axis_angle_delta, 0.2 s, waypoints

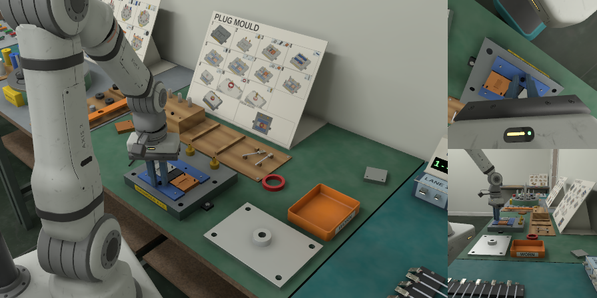R 298 211 50, 0 0 -100, -79 61 0, 15. Camera -23 -626 729, 43 71 -56, 84 -54 -4

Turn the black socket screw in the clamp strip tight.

position: 0.0 0.0 -0.2; rotation: -0.06 0.05 -1.00 0.4
